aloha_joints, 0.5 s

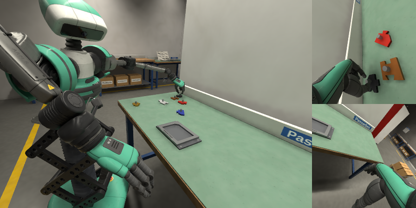R joints 13 147 -42 134 38 1 90, 369 -412 112, 0 0 -100, 100 0 0, 96, tips 15 -12 123, 21 106 124, 4 106 125, -13 107 122, -28 104 102. L joints 87 67 -91 57 105 -36 -55, 623 572 40, 19 36 -91, -87 49 1, 8, tips 15 -30 124, 15 -63 126, 6 -44 75, -10 -40 66, -22 -39 60. Torso joints 226. Base. Camera 448 -663 424, -3 93 -38, 100 4 3
[1.517, 1.170, -1.590, 0.995, 1.833, -0.630, -0.960, 0.09, 0.015, -0.030, 0.124, 0.015, -0.063, 0.126, 0.006, -0.044, 0.075, -0.010, -0.040, 0.066, -0.022, -0.039, 0.060, 0.230, 2.569, -0.735, 2.346, 0.668, 0.023, 1.575, 1.00, 0.015, -0.012, 0.123, 0.021, 0.106, 0.124, 0.004, 0.106, 0.125, -0.013, 0.107, 0.122, -0.028, 0.104, 0.102, 0.226, 0.000, 0.000, 0.000]

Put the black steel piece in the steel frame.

[1.476, 1.134, -1.569, 0.927, 1.880, -0.614, -1.022, 0.00, 0.015, -0.037, 0.123, 0.016, -0.052, 0.124, 0.006, -0.044, 0.074, -0.010, -0.041, 0.066, -0.021, -0.040, 0.059, 0.230, 2.570, -0.734, 2.347, 0.669, 0.023, 1.576, 1.00, 0.015, -0.012, 0.123, 0.021, 0.106, 0.124, 0.004, 0.106, 0.125, -0.013, 0.107, 0.122, -0.028, 0.104, 0.102, 0.226, 0.000, 0.000, 0.000]
